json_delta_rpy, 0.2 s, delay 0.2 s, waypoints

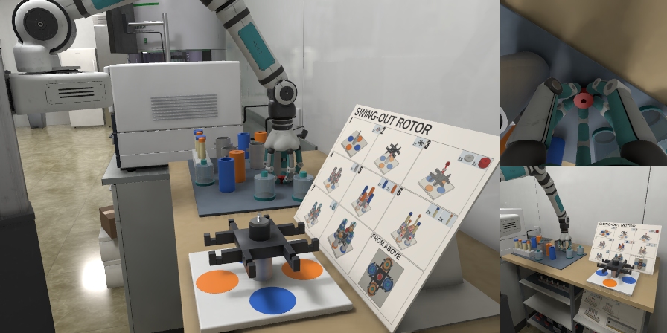R 612 -172 26, 0 0 -100, -72 -70 0, 26, tips 0 -21 146, 20 -6 146, 12 17 146, -13 17 146, -20 -7 146. Base. Camera -87 -1059 376, 53 80 -27, 83 -56 -3

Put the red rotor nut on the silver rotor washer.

{"arm": {"position": {"x": -5.6, "y": -8.3, "z": 40.0}, "rotation": {"roll": -0.2, "pitch": 0.1, "yaw": 0.0}, "grip": 0.07, "thumb": {"thumb_x": 0.0, "thumb_y": 11.9, "thumb_z": -6.2}, "index": {"index_x": -17.1, "index_y": 5.5, "index_z": -9.2}, "middle": {"middle_x": -11.2, "middle_y": -15.3, "middle_z": -10.1}, "ring": {"ring_x": 10.6, "ring_y": -14.0, "ring_z": -9.1}, "little": {"little_x": 18.1, "little_y": 5.9, "little_z": -10.2}}, "base": {"forward": 0.1, "left": 0.3, "turn_left": 0.0}}
